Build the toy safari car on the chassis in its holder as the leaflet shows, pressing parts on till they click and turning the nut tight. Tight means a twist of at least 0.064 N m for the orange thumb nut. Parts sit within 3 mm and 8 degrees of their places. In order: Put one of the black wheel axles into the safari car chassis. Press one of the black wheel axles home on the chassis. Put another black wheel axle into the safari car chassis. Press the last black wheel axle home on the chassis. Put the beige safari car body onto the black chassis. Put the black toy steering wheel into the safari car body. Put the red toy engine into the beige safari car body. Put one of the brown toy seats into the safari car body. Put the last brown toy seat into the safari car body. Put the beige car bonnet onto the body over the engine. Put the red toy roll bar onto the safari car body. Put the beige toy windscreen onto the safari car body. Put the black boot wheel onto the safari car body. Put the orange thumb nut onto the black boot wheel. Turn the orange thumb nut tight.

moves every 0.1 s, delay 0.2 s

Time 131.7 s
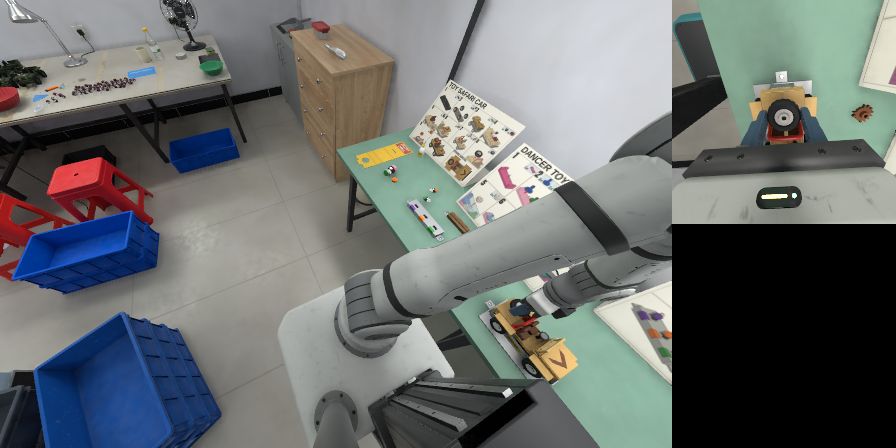C556 R626667294500600500590500544047e575532288

R500510500
R500509500
R500505500
R500502500
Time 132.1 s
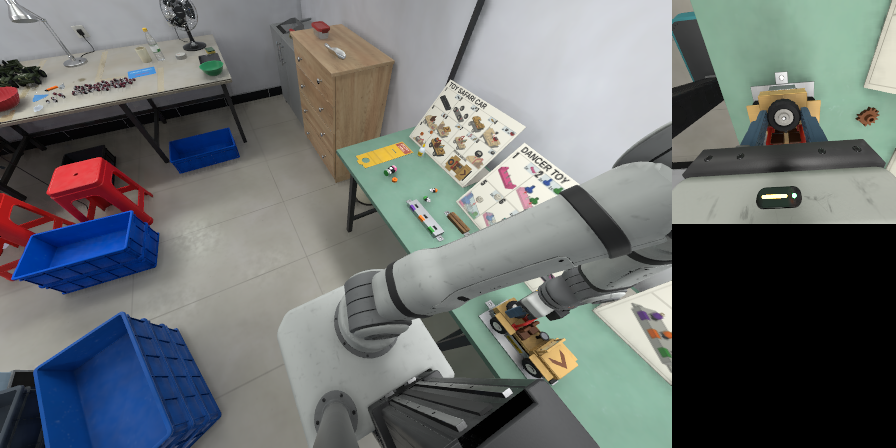C556 R626672293500600500590500544047e578534288

hold
hold
R500502500500500500513
hold
hold
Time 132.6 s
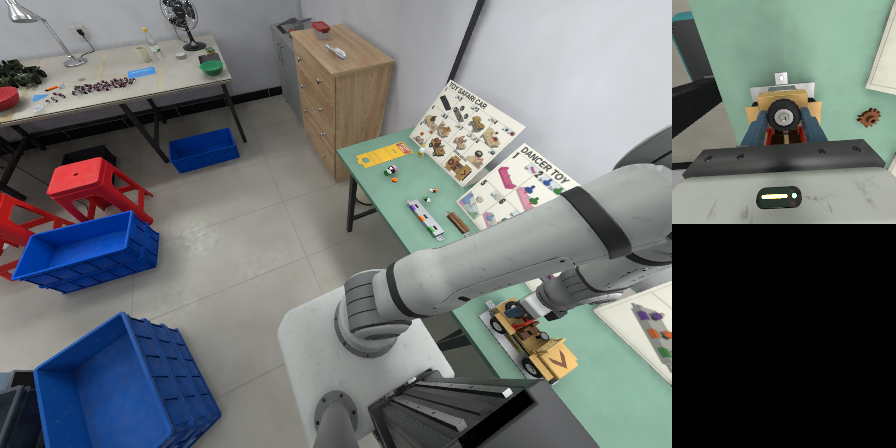C556 R627673294500600500590500544047e579534288

hold
hold
hold
R500491500
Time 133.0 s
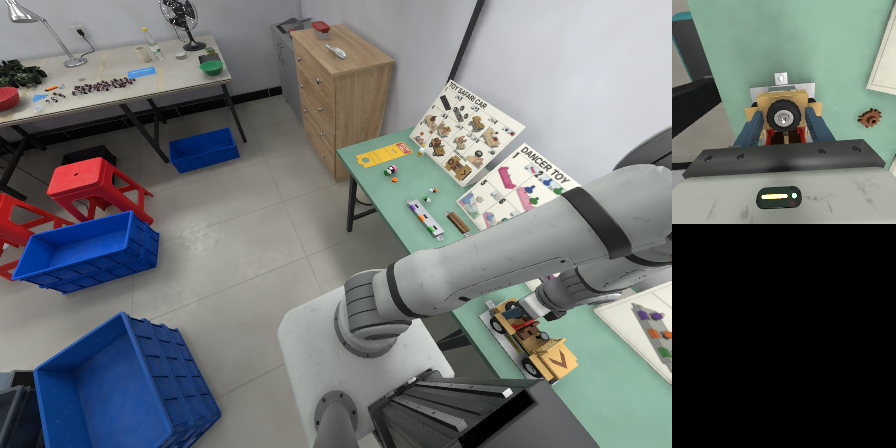C556 R626674294500600500590500544060e579535288

R499480501500500500487
R496466507
R492460517
R486469535
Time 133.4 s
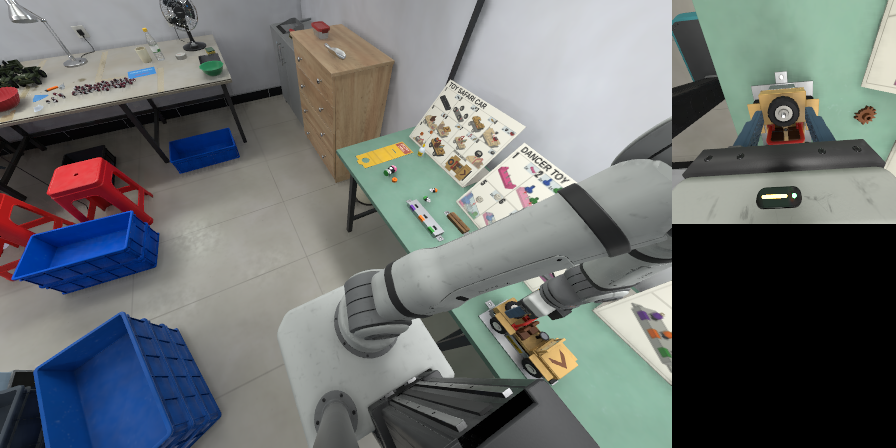C556 R626668294500600500590500544059e576533288

R479485550
R475497559
R474500560500501501500
R474500560
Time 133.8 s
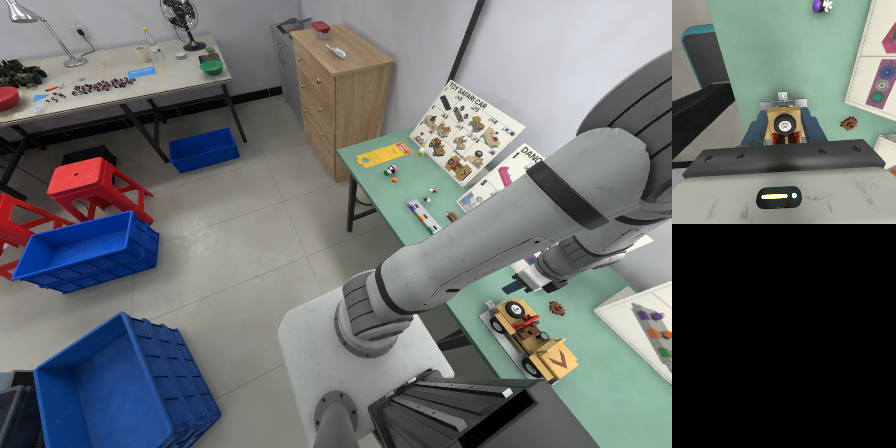C556 R620658309500600500590500544047e565526293

R474500561501501500500
R474501561
R474501560501501500500
R474501560
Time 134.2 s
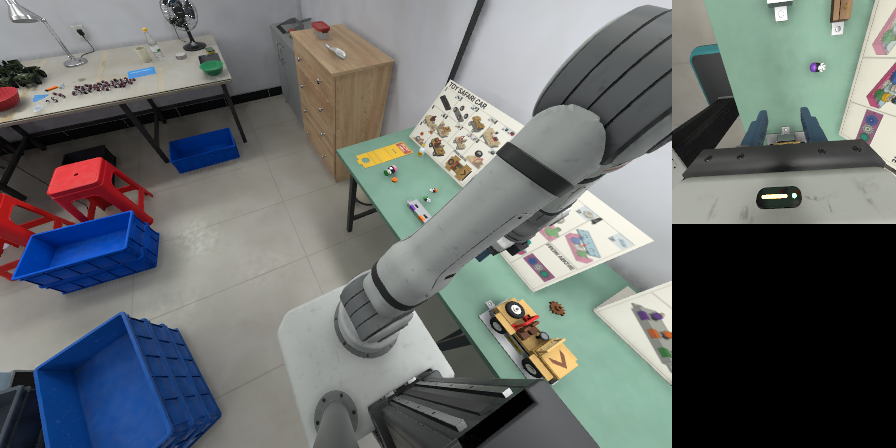C556 R610658330500600499590500543047e560525304

R475500561
R474500561501501501500
R474500561
R474500560
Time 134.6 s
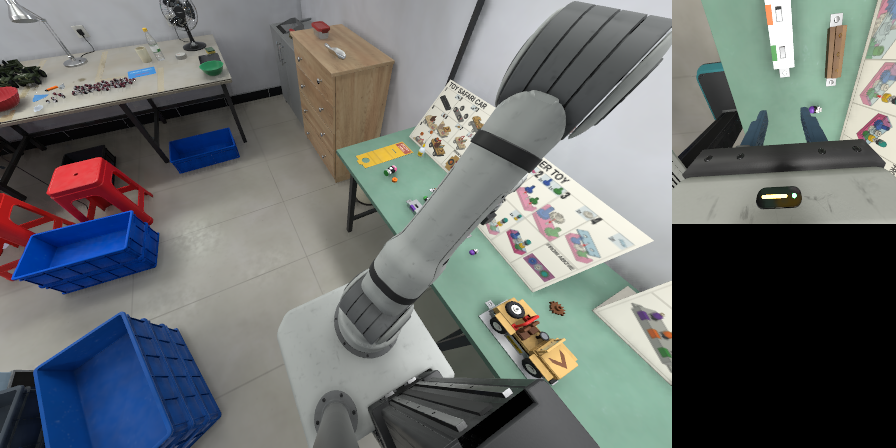C556 R599658357501600499591500542047e555527315

R475501560
R475501560501501500500
R474500561
R474500560
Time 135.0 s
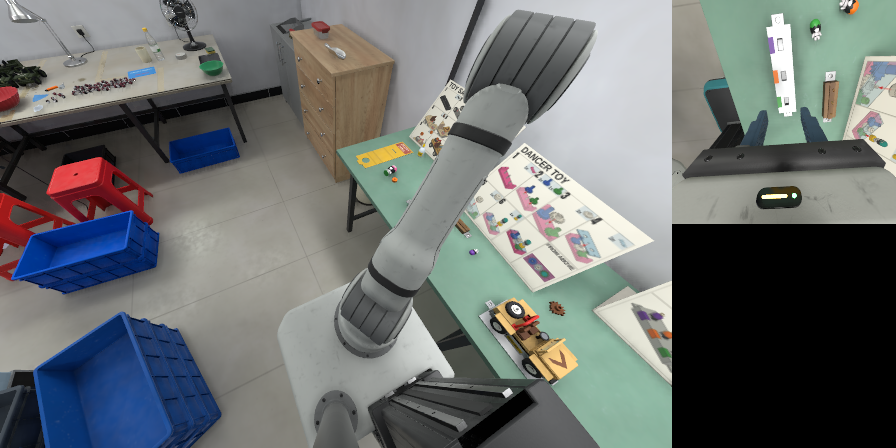C556 R588658381500600500591500541047e551531327

R474501560500501501500
R475503560
R475505560
R475510558
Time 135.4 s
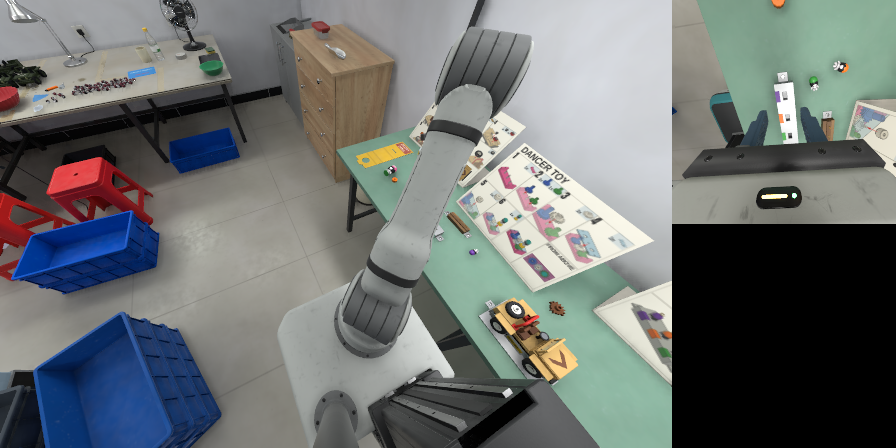C556 R578658402500600500592500540047e547537340

R476517556501501500500
R478527552
R480535546
R486541533
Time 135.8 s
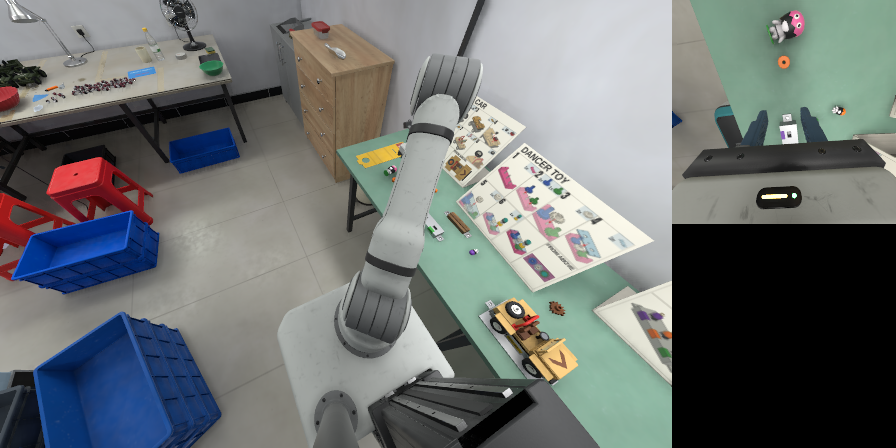C556 R567663428500600499592500539047e543549354

R492541521
R497532510
R499519503
R500508500
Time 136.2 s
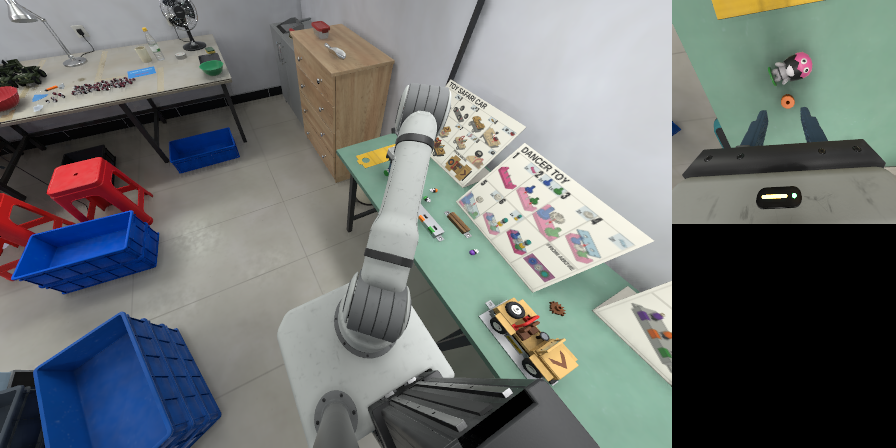C556 R561679440500600499592500539047e541565366

R501503500
hold
hold
R500500499
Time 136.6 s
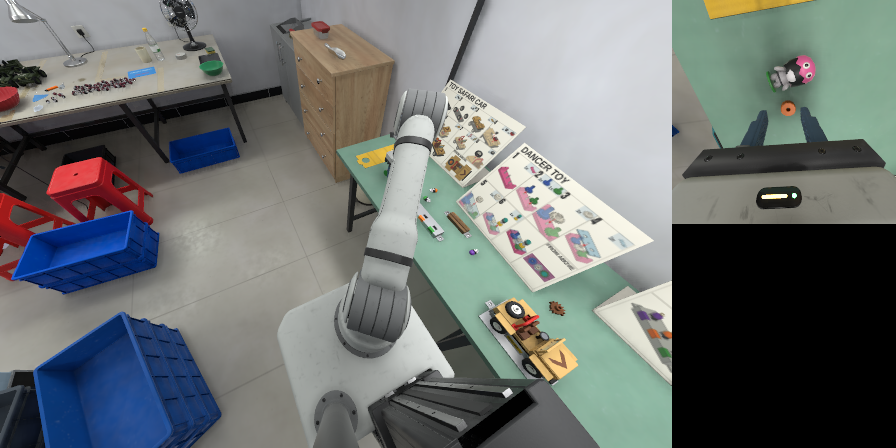C556 R561683441500600500592500539047e541569368

hold
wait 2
R503506499
R506513498
R506518498
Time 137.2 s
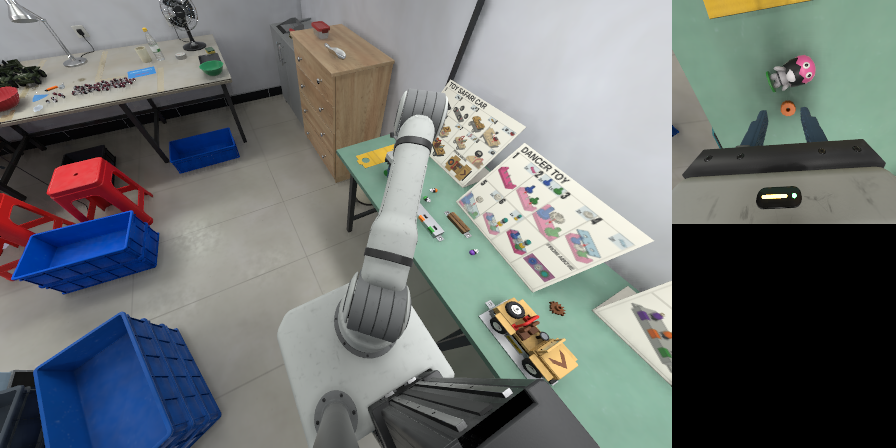C556 R561683441500600500592500539047e541569368

R503517500
R500510500
hold
R500500500
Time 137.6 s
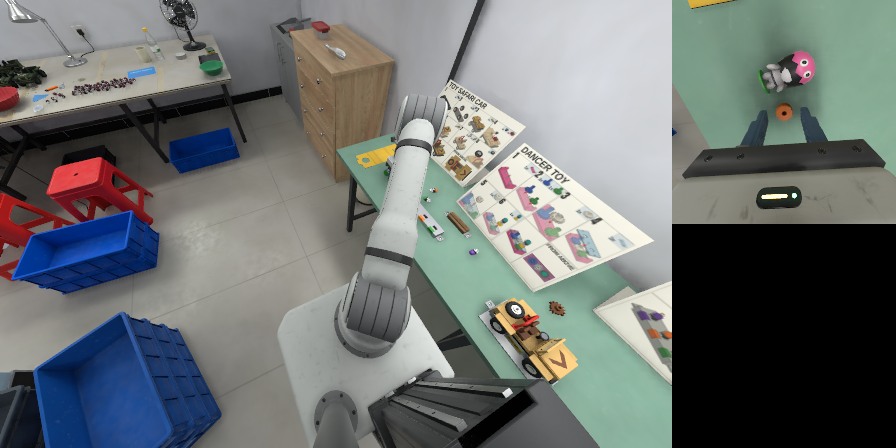C556 R563688440500600500592500539047e543572370

R500500500500500500460
R500500500500500500460
R500499500500500500460
R500499499500500500462
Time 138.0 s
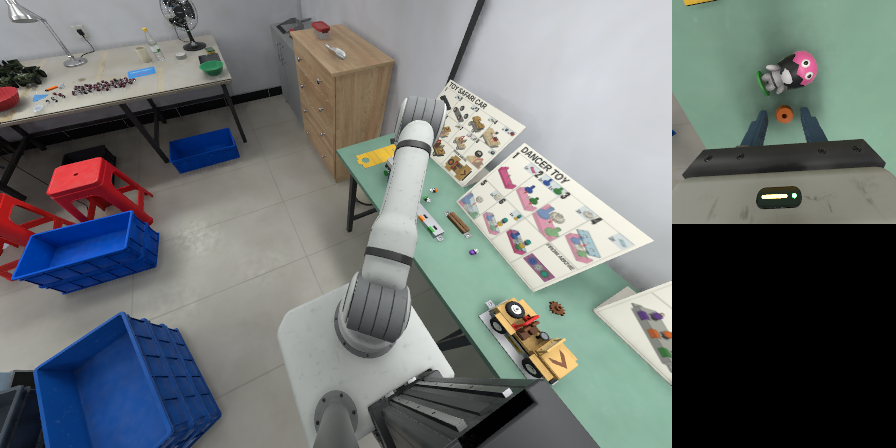C556 R563690440500600500592500539047e543573370

hold
R500500500
hold
hold
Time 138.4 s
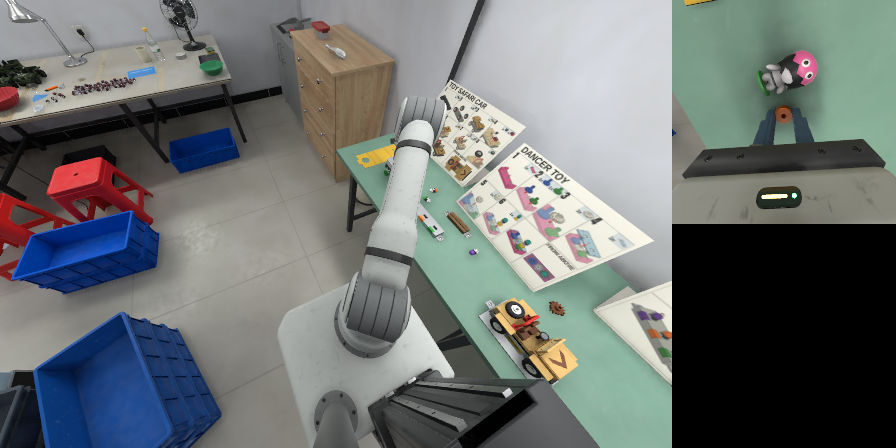C556 R563690440500600500592500539024e543573370

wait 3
R500490499
R501478498
R503461492500499500500
R507450484500497500500
R512448471500494500500
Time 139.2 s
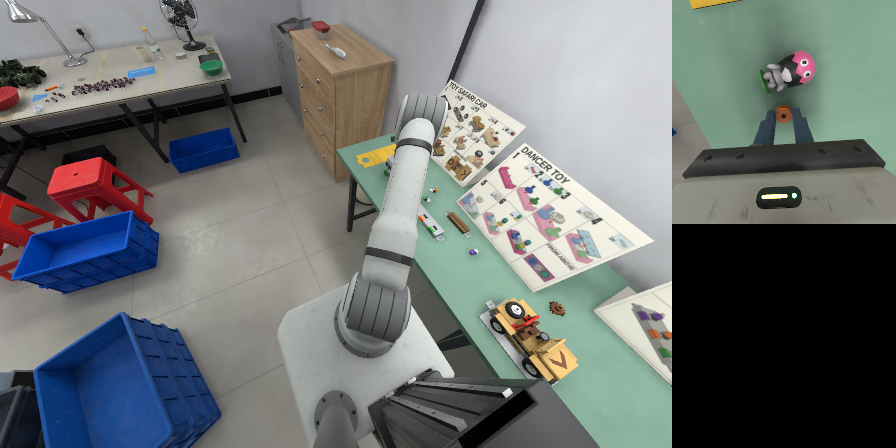C556 R563688440500600500592500539024e542570368

R517454459500491500500
R521465449499488500500
R524474444499487500500
R525483440499486500500
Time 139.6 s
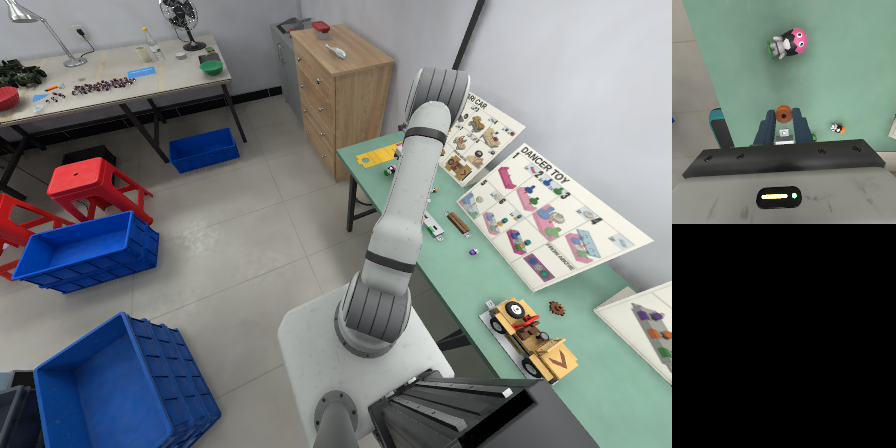C556 R568667430500600501589499546024e543553358

R526489438499486500500
R526494437499486500500
R527498438499486500500
R527500438499485500500
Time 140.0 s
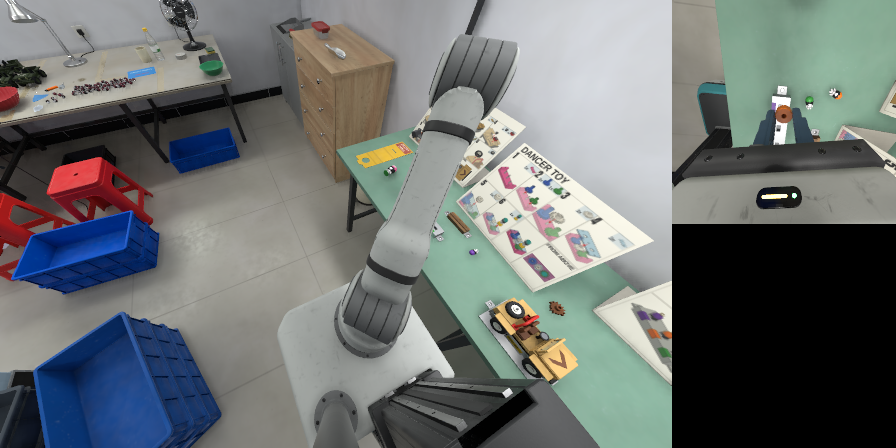C556 R578658406500600501579500562024e547539342

R526501437499485499500
R526500437500486499500
R526500437500486499500
R527500438499486500500
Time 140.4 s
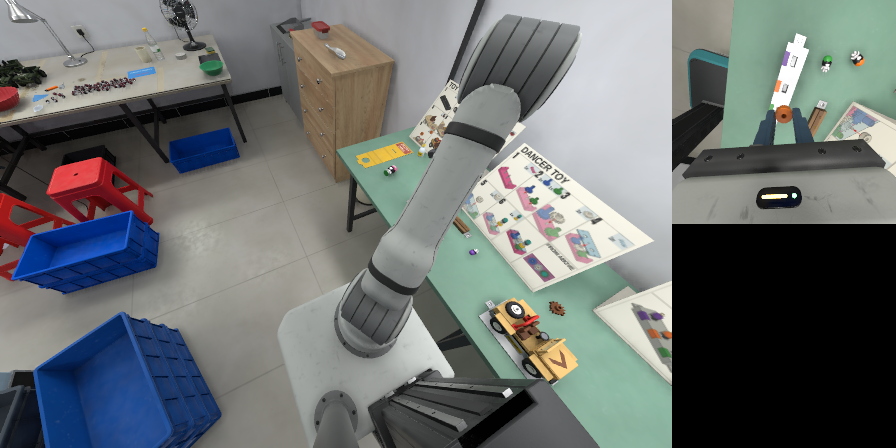C556 R589658381500600500564500577024e551531329

R527501438499486500500
R527500438499486499500
R526500437499486499500
R526500437499486499500
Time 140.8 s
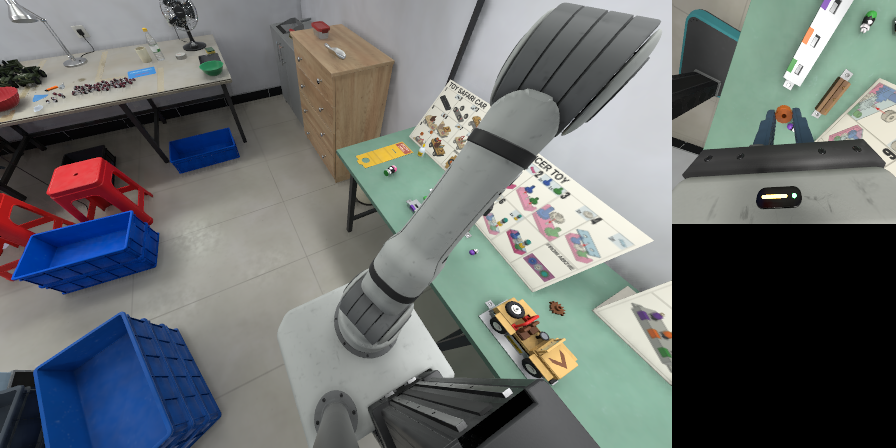C556 R599658356499600501548500588024e555527316

R527501437499486500500
R527500437499486500500
R527500437499486500500
R527500437499488499500
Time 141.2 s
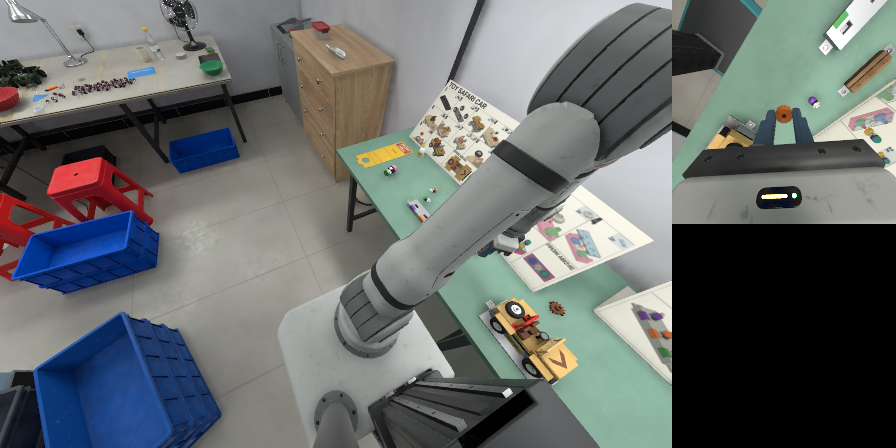C556 R610658331500600501530499595024e560525304

R526501438499491499500
R524507445499494499500
R519513455
R512516473499499500500
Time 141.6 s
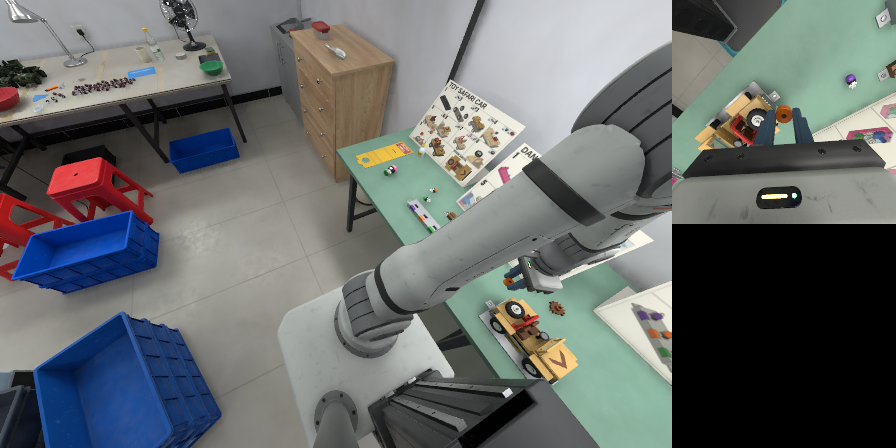C556 R621658306500600501513499599024e565526292

R506513489
R502508499
R501504501
R500502501
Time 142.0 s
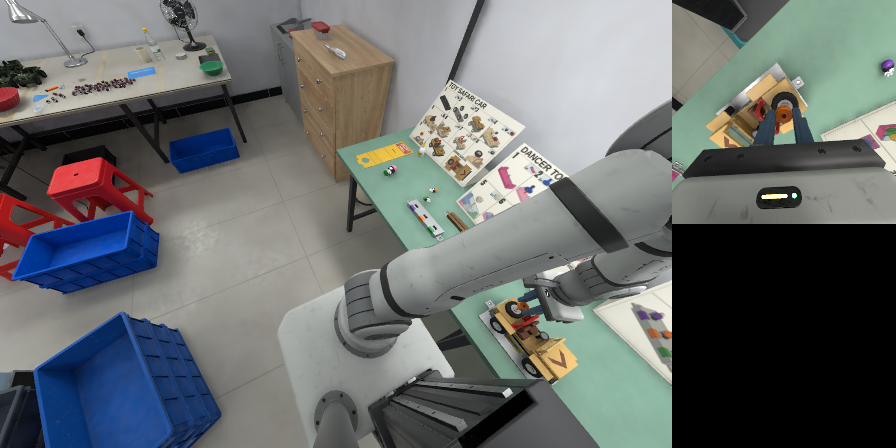C556 R626663293500600500511500599024e571529287

R500501500
hold
hold
hold
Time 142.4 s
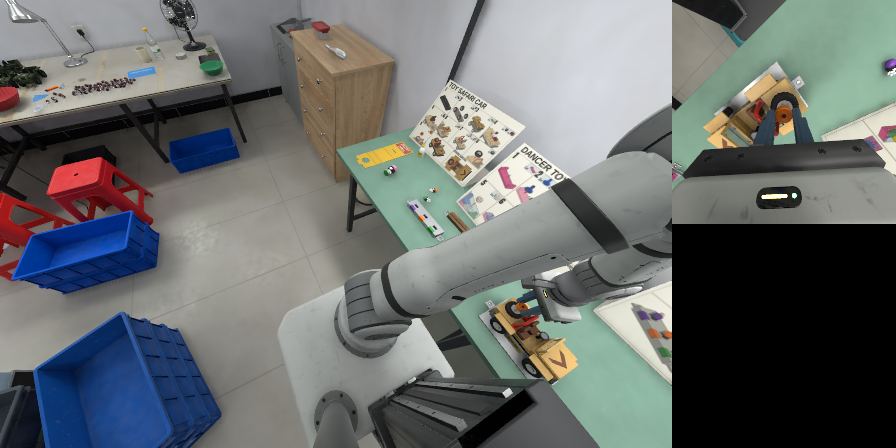C556 R626664293500600500511500599024e572530288

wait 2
R501504501
R501507502
R501509502
R501508501
R500505500
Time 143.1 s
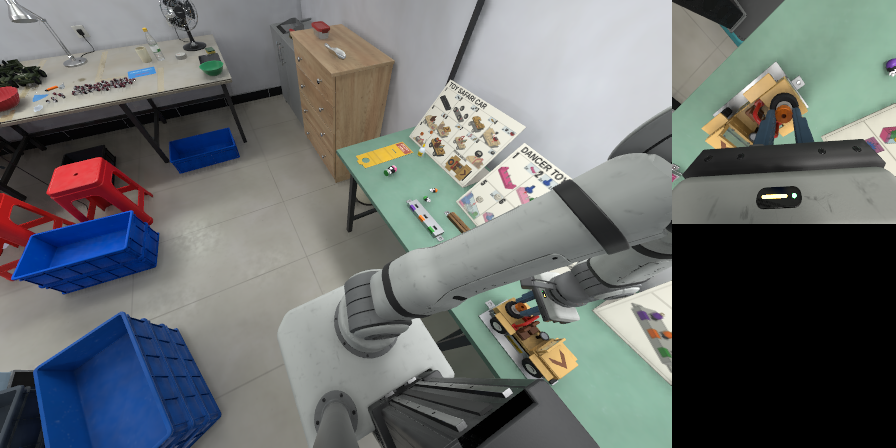C556 R626666294500600500511500599024e573531288

hold
hold
R500503500500523500500
R500503500501546500500
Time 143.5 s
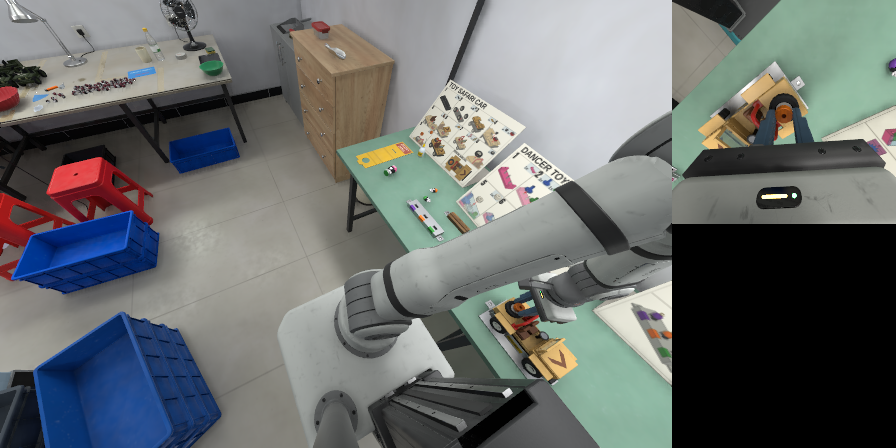C556 R627667294500600500511500599024e575531288

R500503500501559500500
R500503500501560500500
R500503501501560500500
R500503501501560500500
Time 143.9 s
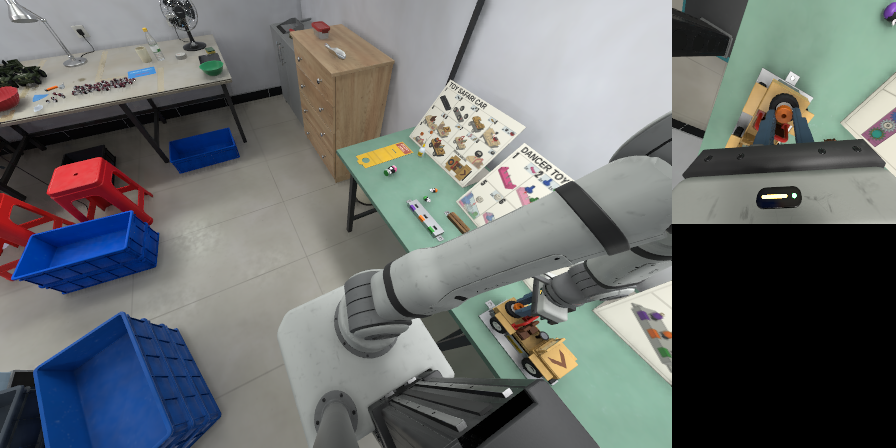C556 R627667294500600500558500582024e575531288

R501503501501560500500
R501503501501560500500
R501503501501561500500
R501502501500561500500
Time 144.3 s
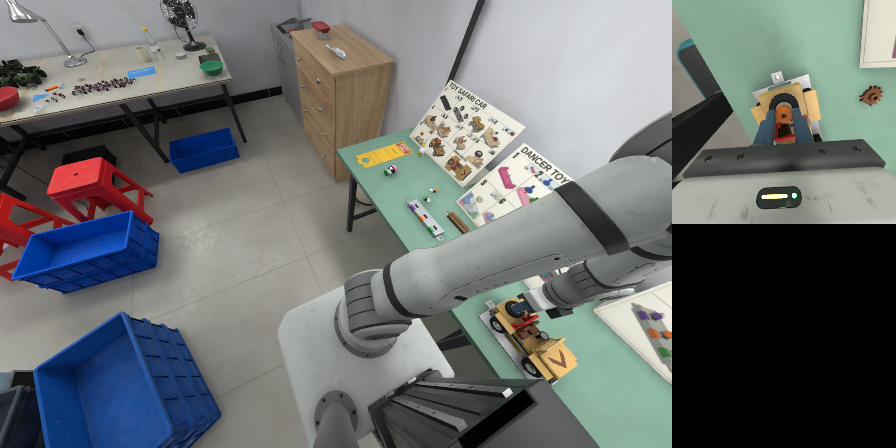C556 R627667294500600500599500512024e575531288

R501502501500560500500
R502503501501560500500
R502503500501560500500
R502503500501560500500
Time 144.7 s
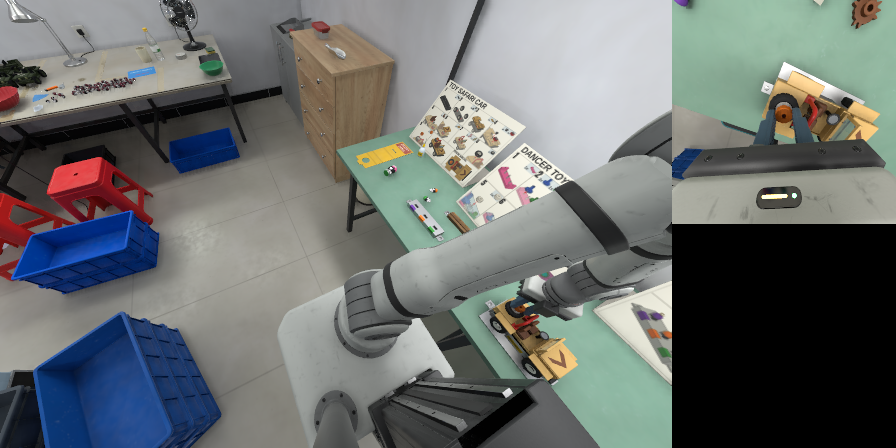C556 R626667294500600499575500434024e575531288

R502503500501560500500
R502503500500561499500
R502503499500561499500
R502502499500560500500
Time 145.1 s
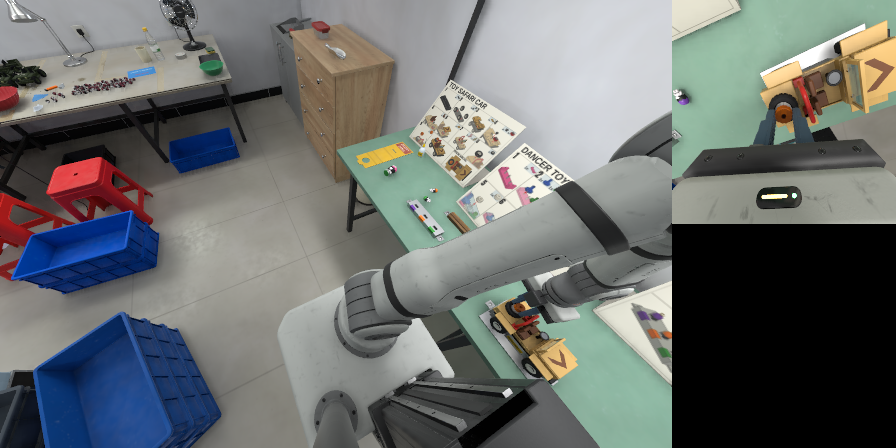C556 R626668294499600500513500401024e575532288

R502502499501560500500
R502502499501560500500
R501502499500561500500
R501502499500560500500
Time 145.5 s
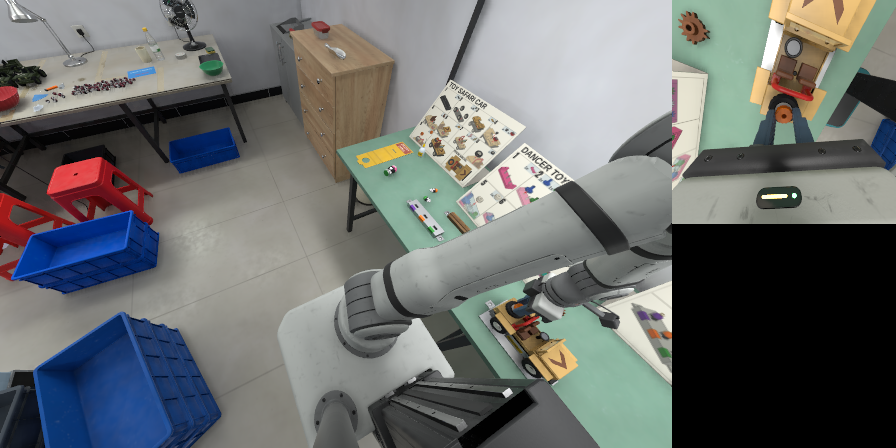C556 R626668294499600500435500424024e575532288

R501502499500560500500
R501502499500560500500
R500502499500560500500
R500502499500560500500
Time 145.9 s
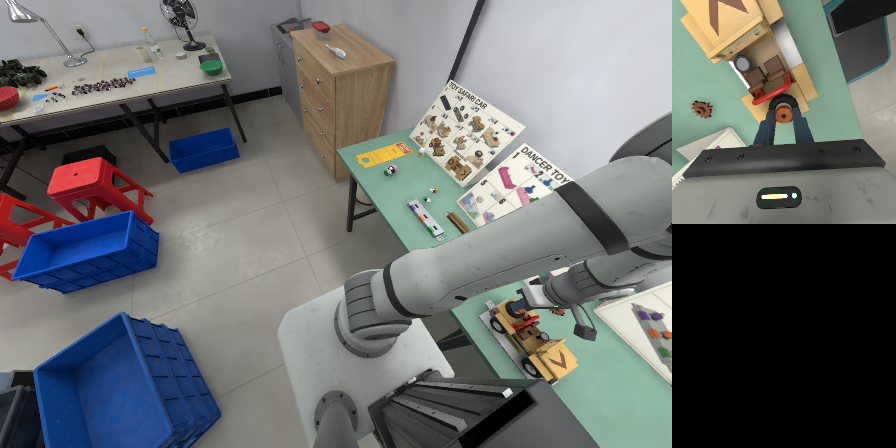C556 R627668294500600500400500509024e575532288

R500502499500561500500
R500502499500557500510
R499502499500537500508
R499502500500515500500
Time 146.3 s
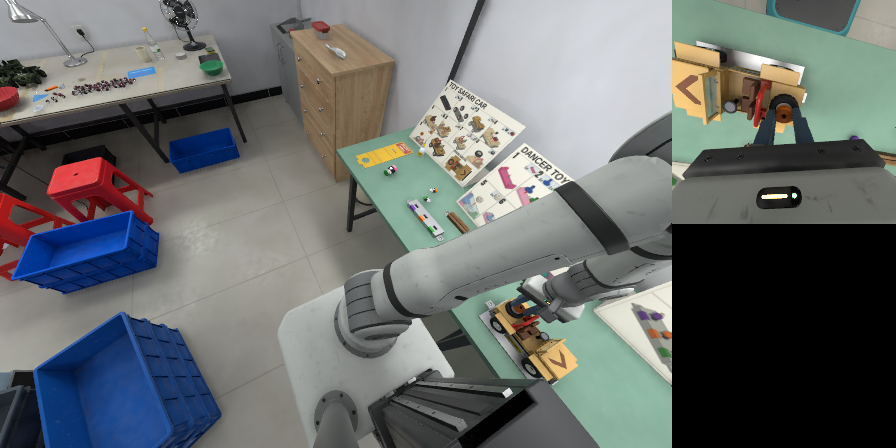C556 R627668294500600500440500580024e575532288

R500501500
hold
hold
hold
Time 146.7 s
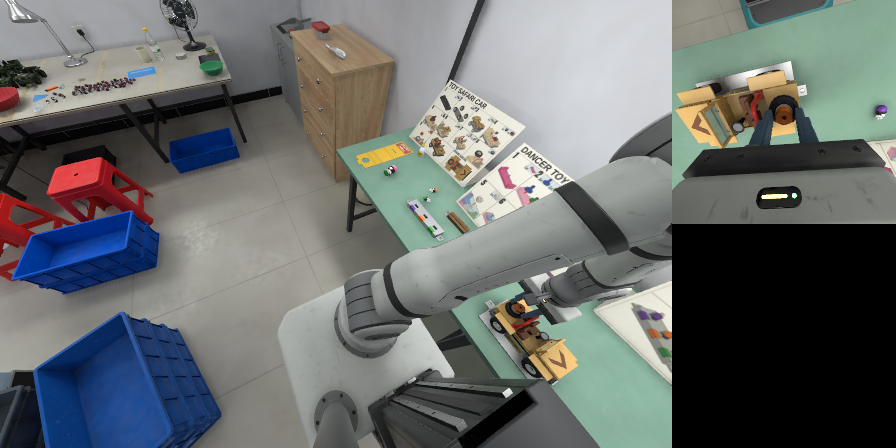C556 R627668294500600500469500595032e575532288

hold
R500500500500477500500
R500500500500454500500
R500500500500442500500
R500500500500441500500
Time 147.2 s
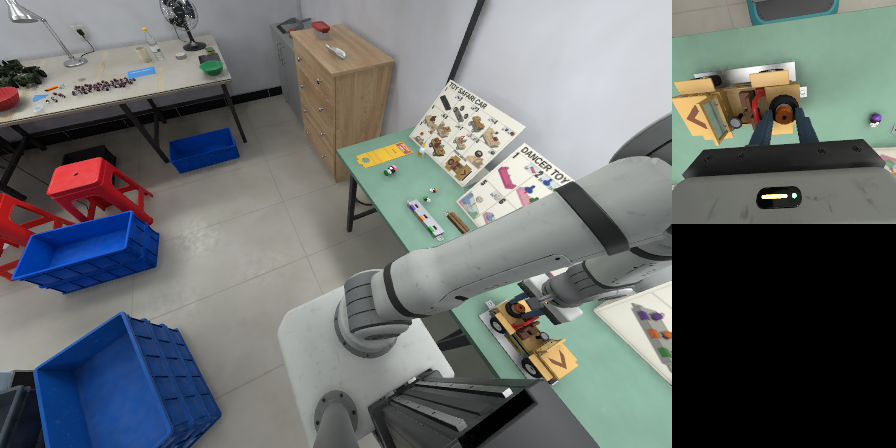C556 R627668294500600500459500591032e575532288

R500500500500440500500
R500500500500440500500
R500500500499440500500
R500500500499441500500
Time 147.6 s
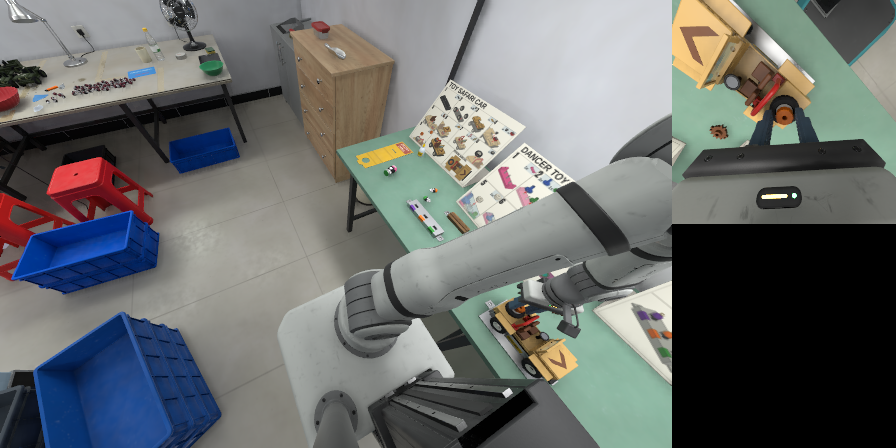C556 R627668294500600500405500532032e575532288

R499500501500441500500
R499500500500441500500
R500500500500440500500
R500500500499440500500
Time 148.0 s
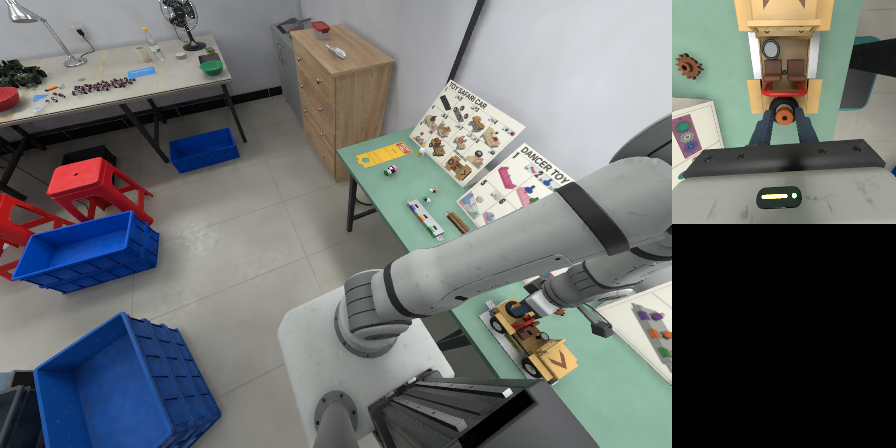C556 R626668294500600500418500442032e575532288

R500500500499440500500
R500499500500441500500
R500499500500441500500
R500500500500440500500
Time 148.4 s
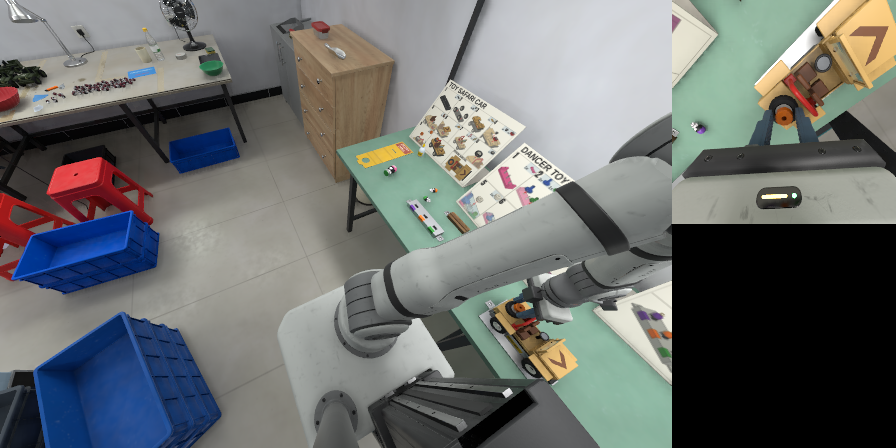C556 R626668294500600500479500402032e575532288

R500500500499440500500
R500500500499441500500
R500500500500441500500
R500500500500440500500
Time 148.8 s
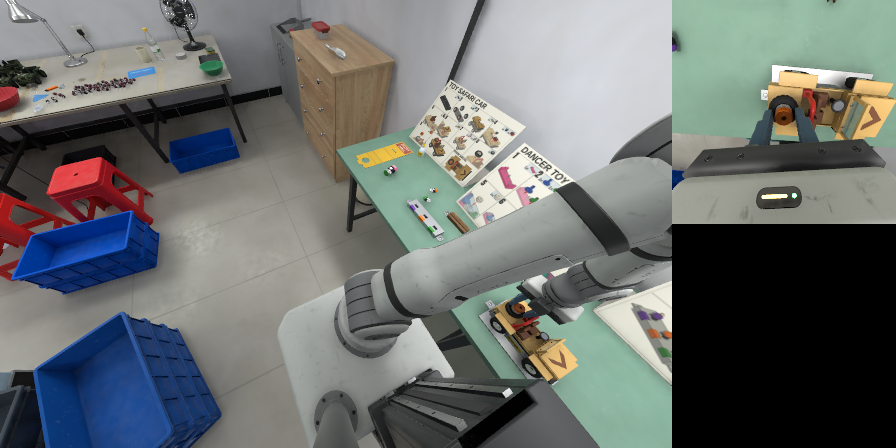C556 R627668294500600500566500425032e575532288

R500500500500440500500
R500500500500440500500
R500500500500441499500
R500500500499441499500
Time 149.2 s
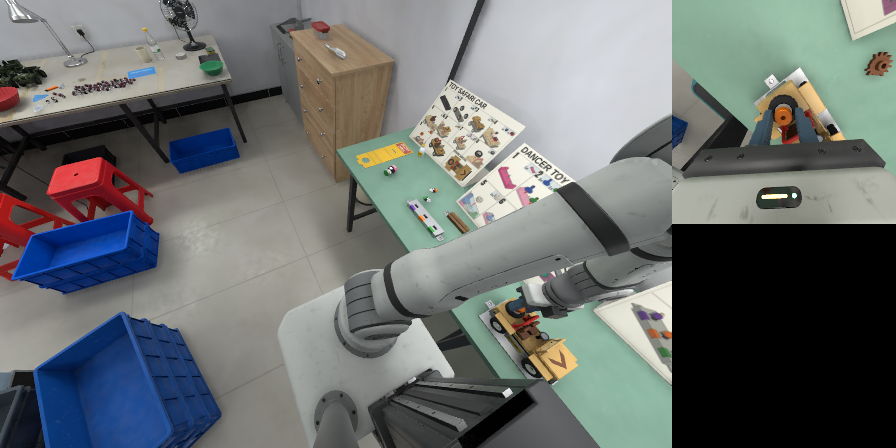C556 R627668294500600500600500499032e575532288

R499500500499440500500
R500500501499440500500
R500500500500441500500
R500499500500445500468
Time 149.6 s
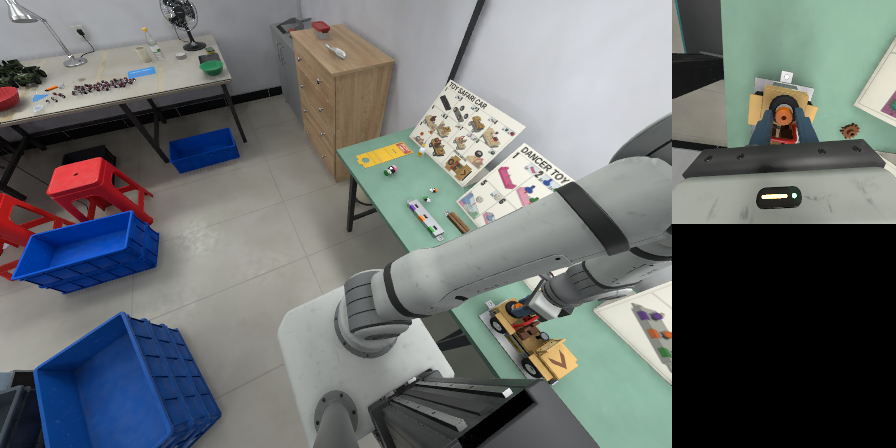C556 R627668294500600500567500574032e575532288

R500499500500464500500
R500500500500485500500
R500500500
hold
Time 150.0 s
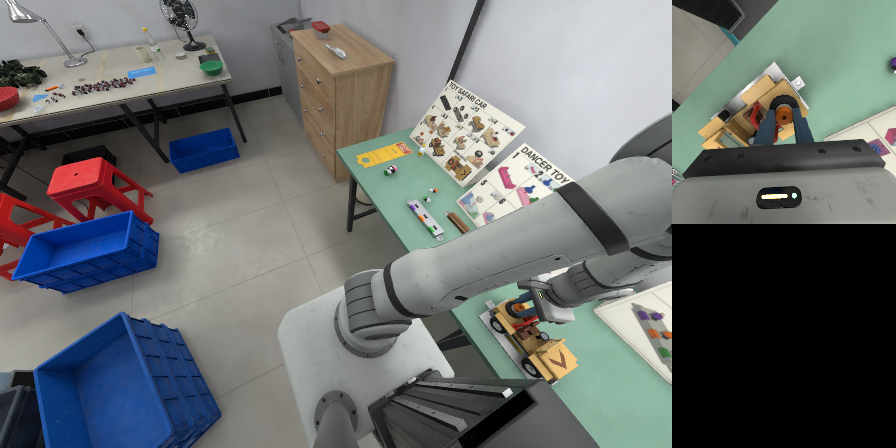C556 R627668294500600500511500599024e575532288

hold
R500500500500523500500
R500500500500546500500
R500500500500559500500
R500500500501559500500
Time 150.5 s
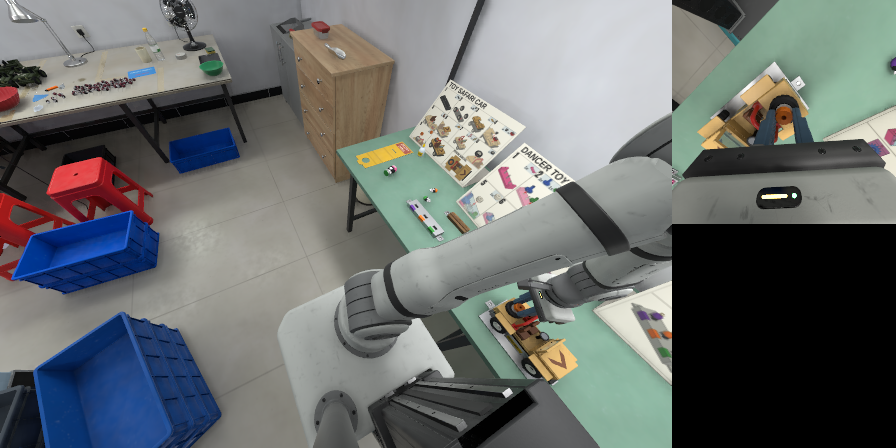C556 R627668294500600500520500598023e575532288

R500500500501560500500
R500500501501560500500
R500500501500560500500
R500500501500559500500
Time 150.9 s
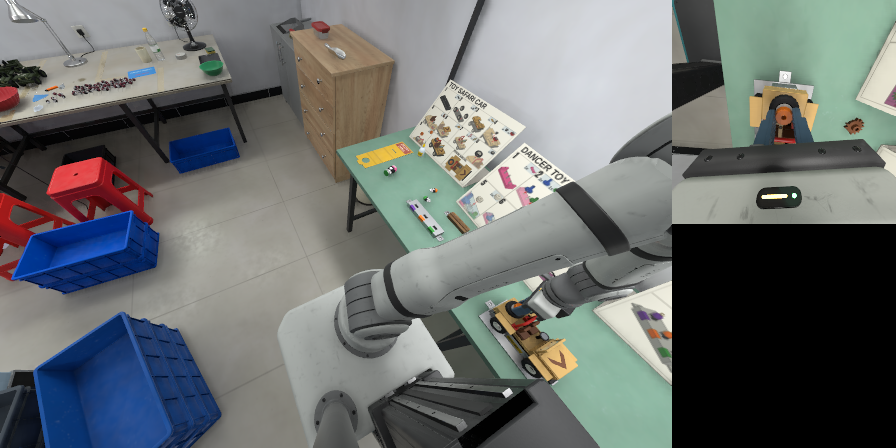C556 R627668294500600500580500560023e575532288

R500500500501559500500
R500500500501559499500
R501500500500560500500
R501500500500560500500
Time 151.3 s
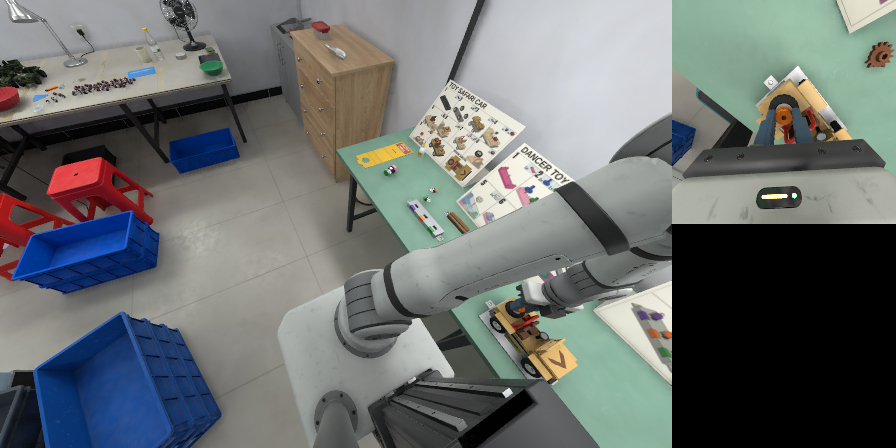C556 R626668294499600500596500471023e575532288

R501500500500560500500
R500500500500559499500
R501500500500559500500
R501500500501560500500
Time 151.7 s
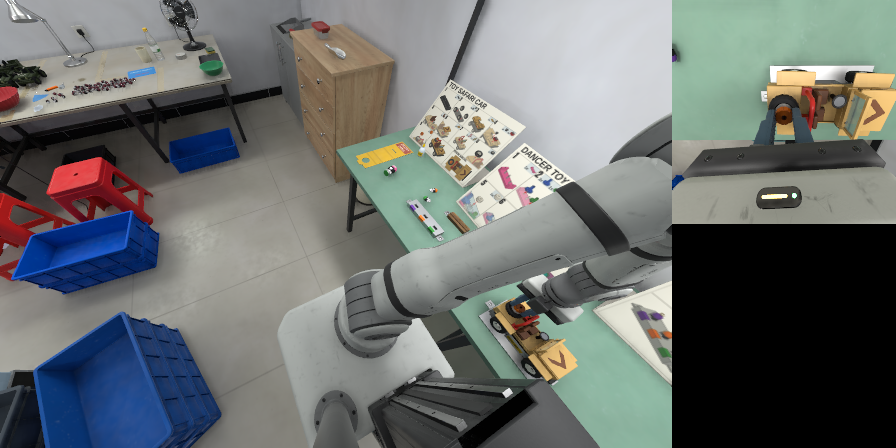C556 R627668294499600500542500409023e575532288

R501500500500560500500
R501500500500560499500
R501500500501559499500
R500500499501559499500
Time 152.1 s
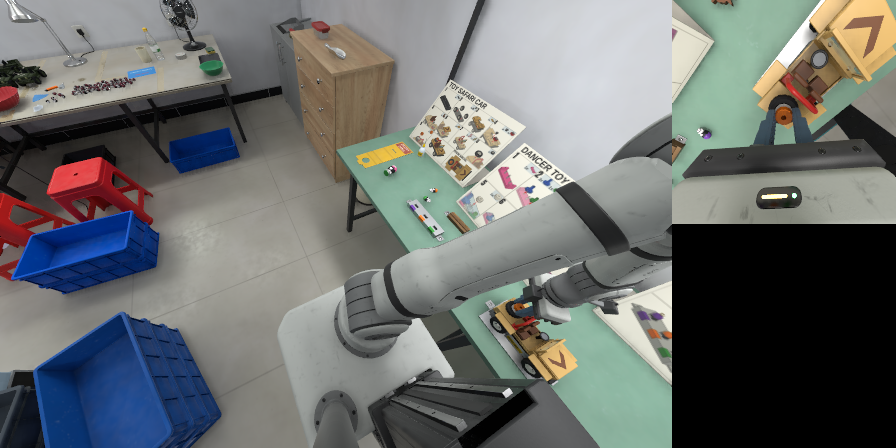C556 R627668294499600500460500408023e575532288

R501500499501559500500
R501500499500560500500
R501500500500560500500
R500500499500560499500
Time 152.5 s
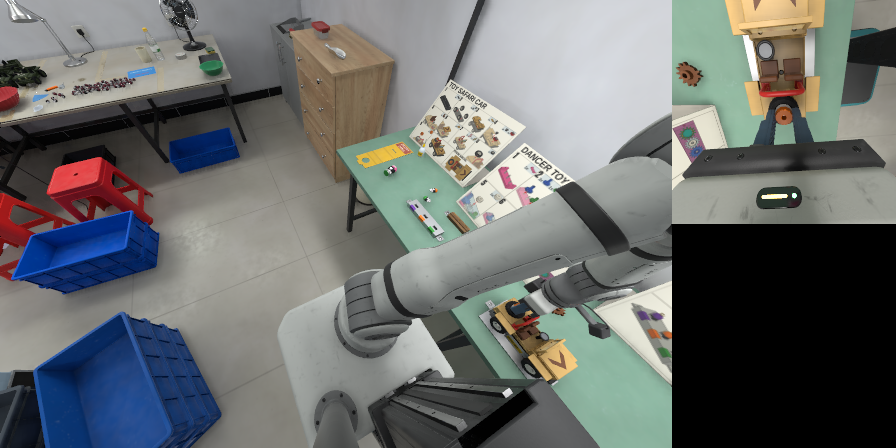C556 R626668294500600500405500468023e575532288

R500500499500559499500
R500500499500559500500
R500500500500560500500
R500500500500556500510
